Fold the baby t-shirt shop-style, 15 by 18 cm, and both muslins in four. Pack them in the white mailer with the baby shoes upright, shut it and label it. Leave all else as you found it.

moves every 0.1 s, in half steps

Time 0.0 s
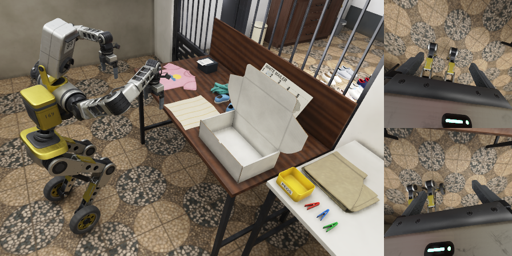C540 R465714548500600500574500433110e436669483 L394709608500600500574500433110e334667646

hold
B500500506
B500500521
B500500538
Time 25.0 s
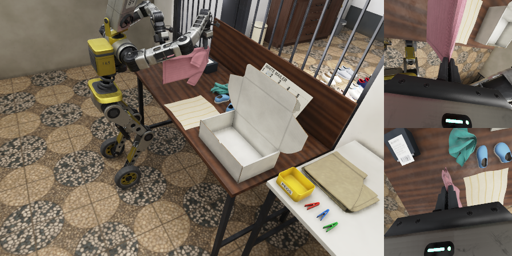C540 R534687674512599507552500414004e501655607 L472685633524589460546454424004e434647722

R492508512 L491510513502500501500e492496512
R483518525 L482522530506500502500
R481524531 L477524539507500504500
R481524528 L479526537508500507500
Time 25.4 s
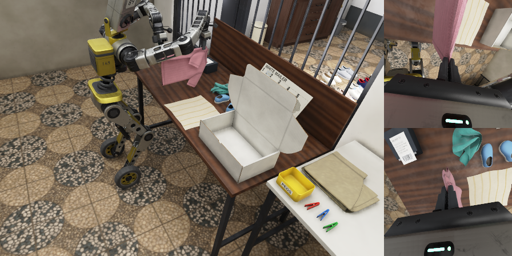C540 R532690678512599507552500414004e501656610 L469689638523590463546457423004e432647726

R481524528 L478526534508500507500
R481524528 L477526536509500505500
R479528530501500498500e500504516 L478530534507500504500
R481534531e500506516 L482536532505500504500
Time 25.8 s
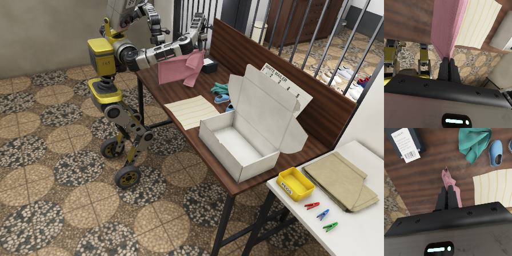C540 R527696686513599507552500414004e501658613 L464696647519593469548464420004e430648731

R482538532501500498500e500512516 L482538532503500503500
R482540532501500498500 L481538531504500501500
R481538531503500497500 L480538533506500502500
R482538530 L481538531505500504500
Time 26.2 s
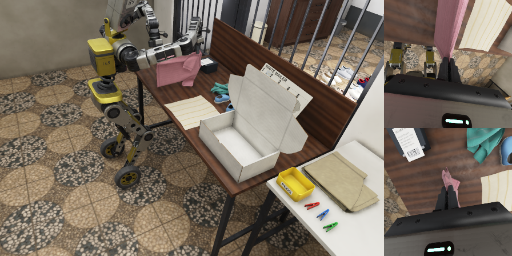C540 R523705692514599509552500414004e501661617 L460705654517594472549467419004e428652737

R482538532501500498500 L482538532505500504500
R482538532501500498500 L482538532505500504500
R481538531503500497500 L481538531
R481538531 L481538531504500501500e484508521
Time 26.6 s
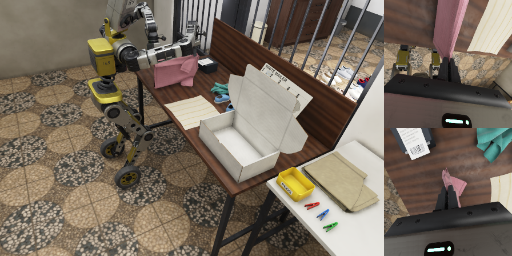C540 R519714699516598510552500414004e501664622 L456713661515595474549470418004e425656742

R482538532503500497500 L481540531506500502500
R482538532 L481538531505500504500
R481538531501500498500 L481538531505500504500
R481538531500500497500e491512529 L480538533506500502500
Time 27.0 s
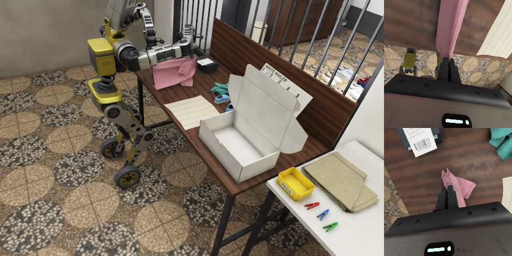C540 R514722706517598511552500414004e500668628 L452722668513597478550474417004e422658747

R482538530501500496500e491510529 L481538531506500502500
R482538532 L481538531505500504500
R482538532501500498500 L480538533505500504500
R482538532503500497500 L481538534
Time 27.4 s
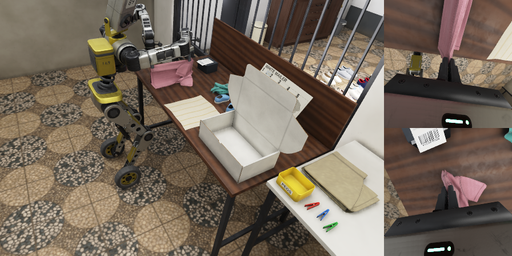C540 R510730713519598511552500414004e497672635 L447730675511598481550478416004e419662751

R482536530504500495500 L484536531503500500500
R482536530504500495500 L482536530
R484534528504500495500 L481536528502500501500
R482534530502500494500 L482534530
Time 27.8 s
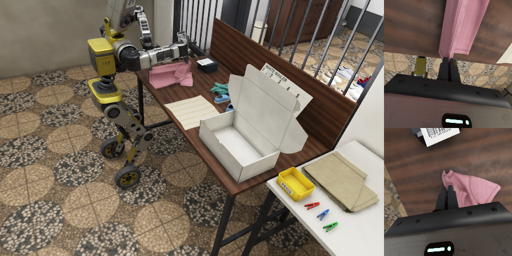C540 R507737719522597513552500414004e495676640 L444737681511598482550479416004e414667756

R484534528502500494500 L484534528
R485534529504500495500 L482534530
R484534531503500497500 L482534530e470514519
R482536530504500495500e479514530 L482534530
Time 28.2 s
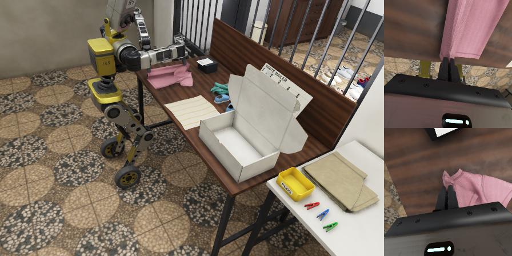C540 R503746726525596515552500414004e491681646 L440746688511598482550479416004e407671761

R482534530502500494500 L482534530
R485532529502500494500 L482534527
R486532525 L485532524
R489528519503500497500 L489528519
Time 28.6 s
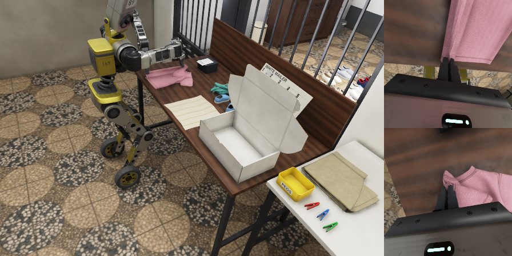C540 R499753732528594517552500414004e486685652 L436753693511598482550479416004e401676764

R491526516 L490526518
R491524516501500498500 L491524516
R494514510501500498500 L494514510
hold
